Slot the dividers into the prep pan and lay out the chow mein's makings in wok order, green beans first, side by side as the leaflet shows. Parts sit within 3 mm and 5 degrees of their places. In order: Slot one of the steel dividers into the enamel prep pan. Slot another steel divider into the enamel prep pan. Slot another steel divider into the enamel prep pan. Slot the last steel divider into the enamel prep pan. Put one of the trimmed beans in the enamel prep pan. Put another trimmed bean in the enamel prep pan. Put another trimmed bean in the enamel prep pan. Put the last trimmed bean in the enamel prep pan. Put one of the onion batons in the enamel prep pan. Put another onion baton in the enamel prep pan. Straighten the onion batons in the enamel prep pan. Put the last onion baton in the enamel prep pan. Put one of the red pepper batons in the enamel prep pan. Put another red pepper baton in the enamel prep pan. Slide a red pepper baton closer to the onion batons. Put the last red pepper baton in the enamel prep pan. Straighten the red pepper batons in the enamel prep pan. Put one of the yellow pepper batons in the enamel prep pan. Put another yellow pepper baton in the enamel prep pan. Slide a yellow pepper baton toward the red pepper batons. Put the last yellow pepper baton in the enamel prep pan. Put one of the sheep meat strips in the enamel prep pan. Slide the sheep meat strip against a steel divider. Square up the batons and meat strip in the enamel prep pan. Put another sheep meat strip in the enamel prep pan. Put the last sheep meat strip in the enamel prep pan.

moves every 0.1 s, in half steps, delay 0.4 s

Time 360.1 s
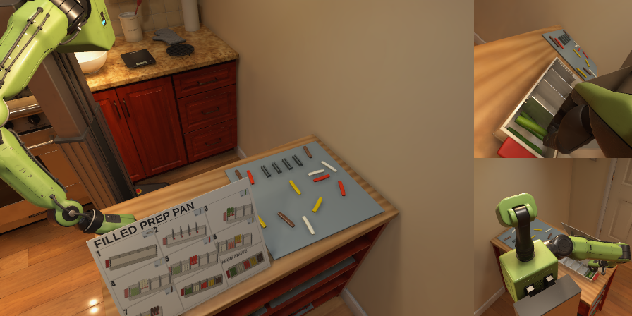C544 R416694363509598482590500544000t516537625i516554626m506544564r490542557e359586379

hold
Rt501506498i501494498
Rt500502499i500498499
Rt500499500i500501500
Rt500498500i500502500
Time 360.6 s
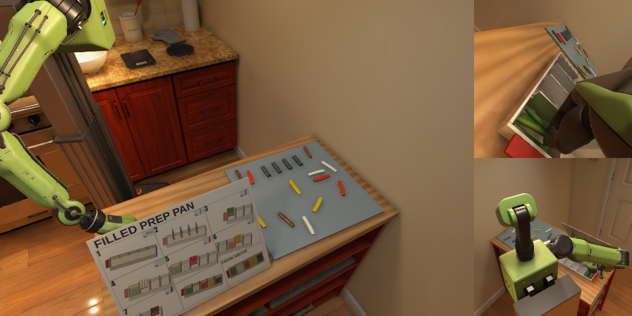C544 R416697363511597478590499543000t515537625i516554626m506544564r490542557e358588381

Rt500497500i499503500
Rt500496500i499504500
Rt500497500i499506500m500501503r500499504
Rt500499500i500504500m500500504r500499505
R500500500r500498506
Rm500497505r500499505
Rm500498505
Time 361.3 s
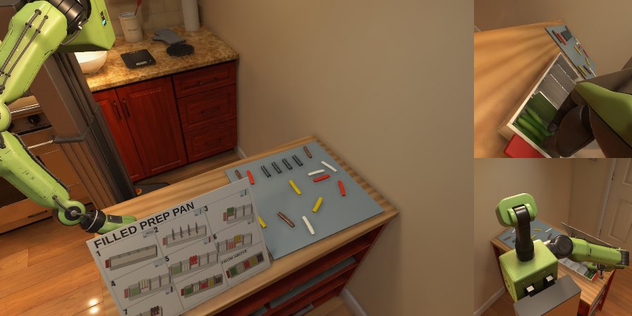C544 R416697363511597478590499543004t515532625i516558626m506545565r490542558e358588381

Rr500500502
Rm500500502
Rm500501502r500500501
hold
R500498502
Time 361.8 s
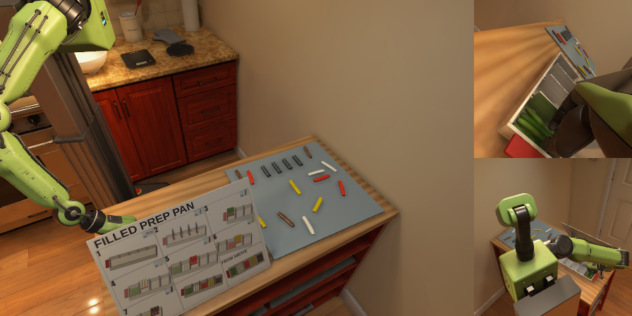C544 R416697363511597478590499543004t515532625i516561626m507542572r490540565e358588381

R500488502e500488500
R500472500e500474500
R500458500e500458498
R500452502e502452496
R498452502e500452498
R498460502e498462502
R498476500e498478502
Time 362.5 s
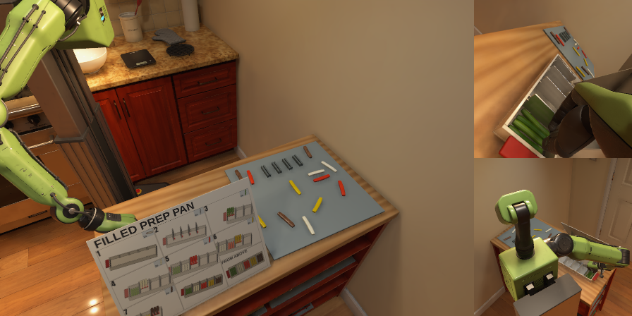C544 R416692363511597478590499543005t515532625i516561626m507543574r490540566e358583381

R500494500
hold
hold
hold
hold
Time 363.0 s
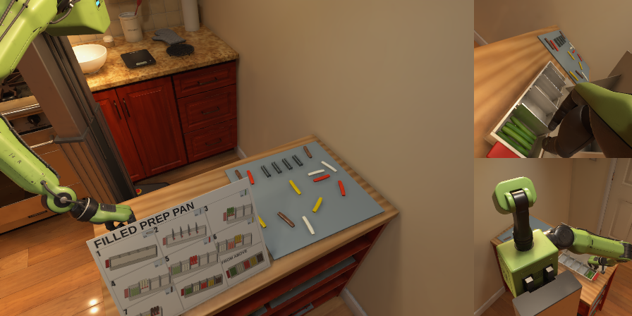C544 R416683363511597478590499543005t515532625i516561626m507543574r490540566e357575381

B500500504
B500500516
B500500534
R504498502 B500500549
B500500560
B500500565
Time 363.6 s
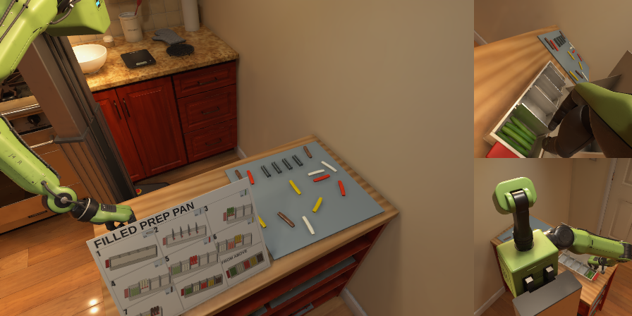C544 R417683364512597478590499544005t515532625i516561626m507543574r490540566e360575381

R502500502 B500500564
B500500557
R498500500500498500500 B500500545
B500500530
B500500514
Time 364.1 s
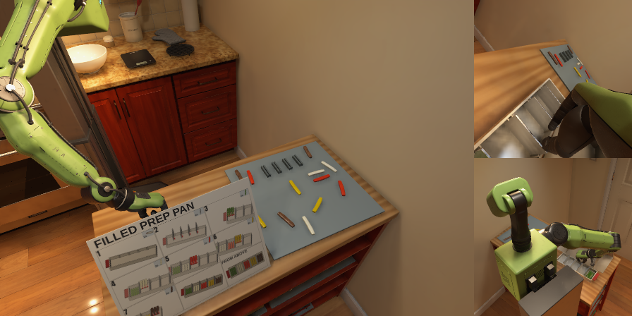C544 R444683379516597481579499561005t515532625i516561626m507543574r490540566e385575384

R498500498 B504500503
B513500499
B523500499
B533500499
R508502505 B542500500
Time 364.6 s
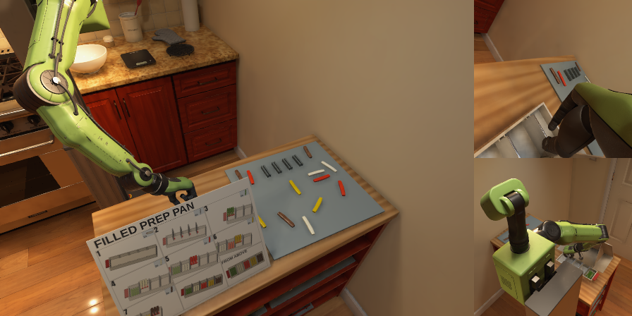C544 R457683390518597483570499571005t515532625i516561626m507543574r490540566e397575387

B549500500
B555500500
B560500500
B564500500
B567500501
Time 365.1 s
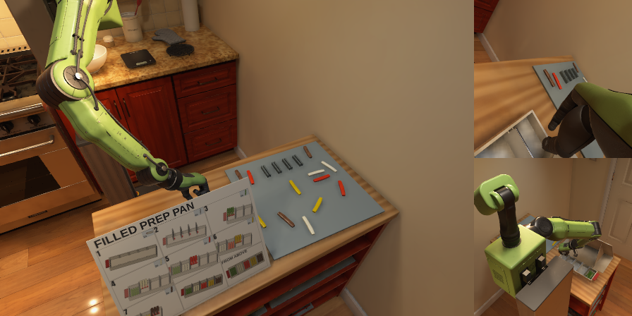C544 R472683397519597483570499571005t515532625i516561626m507543574r490540566e414575396

B568500501
B567500501
B564500500
B560500500
B555500500
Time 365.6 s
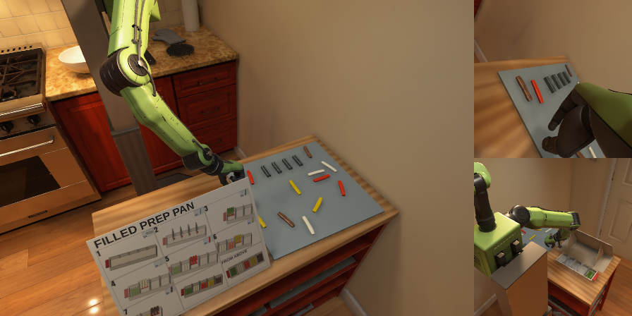C544 R504683412519597483570499571005t515532625i516561626m507543574r490540566e446575411

B549500500
B541500500
B532500501
B523500501
B513500500
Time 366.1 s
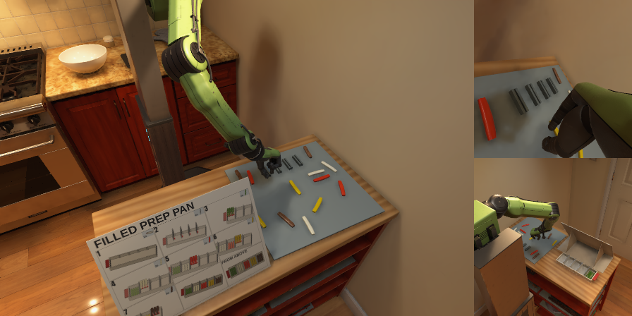C544 R534683426518597483570499571005t515532625i516561626m507543574r490540566e475575424

hold
hold
hold
hold
hold
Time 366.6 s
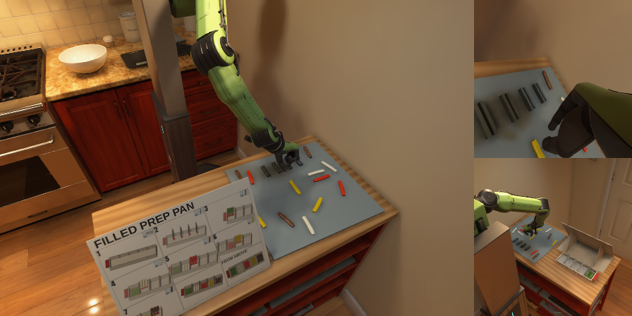C544 R547683432518597483570500571005t515532625i516561626m507543574r490540566e485575429

R503492492502500502500t500499500i500501500
R502482478504500504500t500492500i499508500
R502470464505498509500
R505460454507498511500
R512448443510502515500
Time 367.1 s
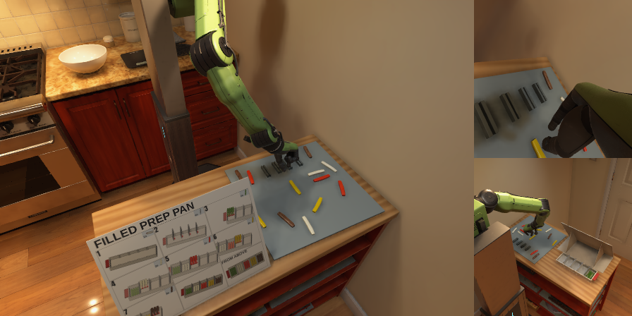C544 R546683432518597483570499571005t515532625i516561626m507543574r490540566e485574429

R517438436512506517500
R518432432512510517500
R518430432512514515500
R517430434511520513500
R519430434509524513500
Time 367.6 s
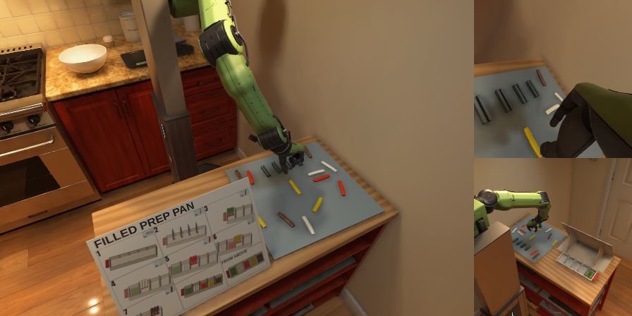C544 R548672419508599490570501571016t515525625i515569626m507543574r490540566e496564426

R519432436509528511500
R519434438509530507500
R519434442509530505500
R518434446508532503500
R516436447506534501500
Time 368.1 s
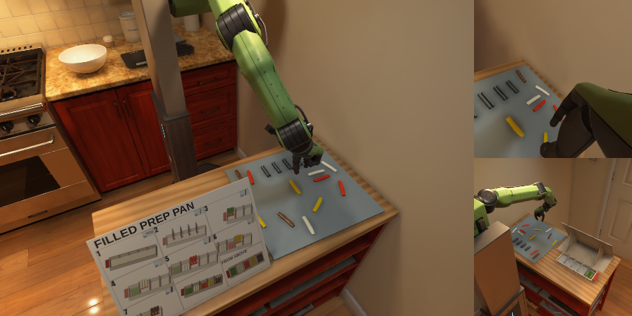C544 R552653401493600501581505558016t515525625i515569626m507543574r490540566e504557426

R515438451504532500500
R513442459504530498500
R512446463504528498500
R512456469502524498500
R509464477502518498500
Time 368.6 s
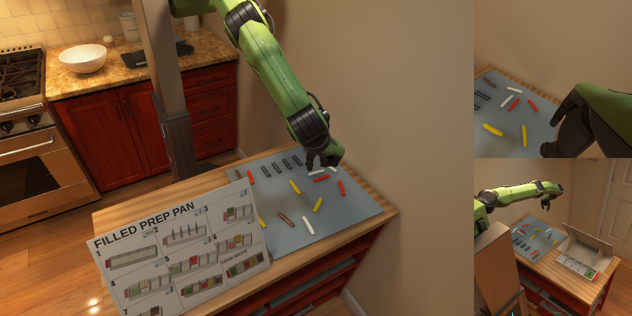C544 R557635386492599511595504531016t515525625i515569626m507543574r490540566e508557427

R506474485502514498500
R503482490500510498500
R501490494500504500500e502498500
hold
hold
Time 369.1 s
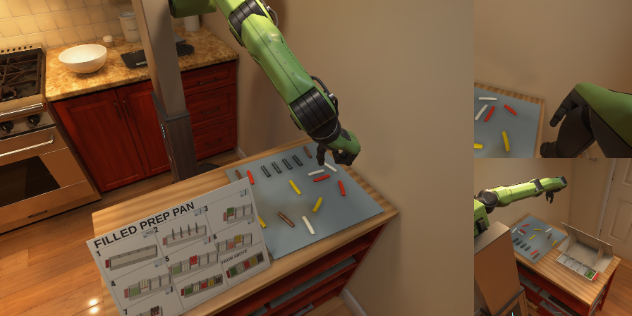C544 R560622378496599515599503510016t515525625i515569626m507543574r490540566e510556428

hold
R500502502
R500506502
R500512502e500512500
R500522500e500524500
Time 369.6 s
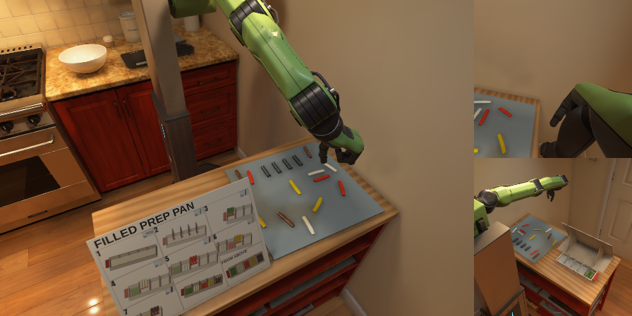C544 R561621376497599516600502507016t515525625i515569626m507543574r490540566e511556428

R500530498e500534500
R500538500e500540500
R500546500e498544500
R500552500e496546500
R500552500e498546500
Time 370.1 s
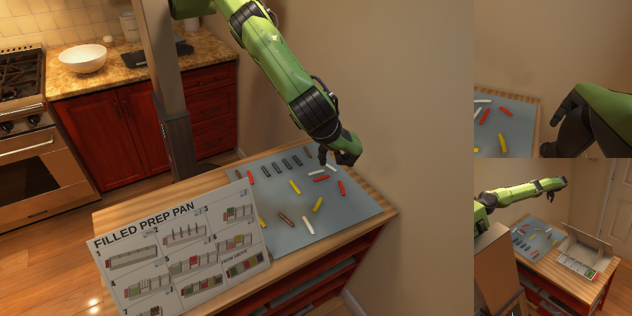C544 R561625377497599516600502507016t515525625i515569626m507543574r490540566e510561428

R500550500e498544500
R500544500e500544500
R500542500e500544500
R500544500e500544500
R500546500e500544500
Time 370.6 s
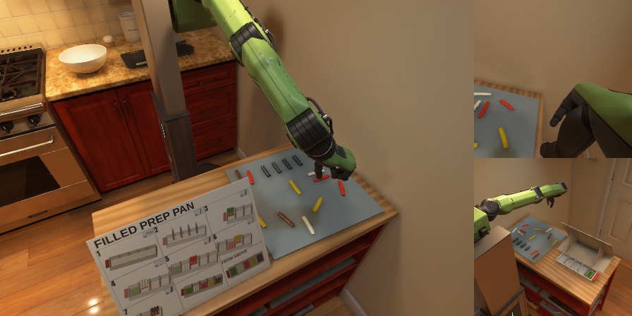C544 R561638377497599515600502506016t515525625i515569626m507543574r490540566e510573428

R500544500e500544500
R500544498e500544500
R500544498e500544500
R500544500e500544500
R500544500e500544500
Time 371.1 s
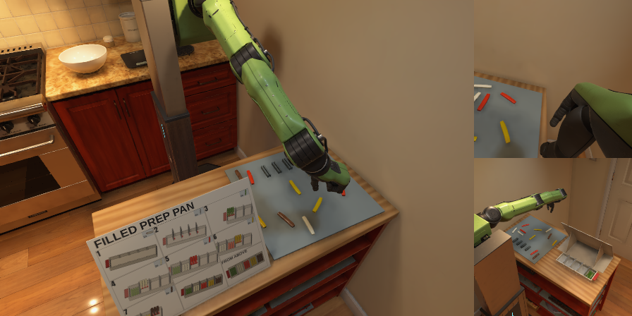C544 R561651377497599515600502507016t515525625i515569626m507543574r490540566e510586428

R500544500e500544500
R500544500e500544500
R500544500e500544500
R500544500e500544500
R500544500e500544500
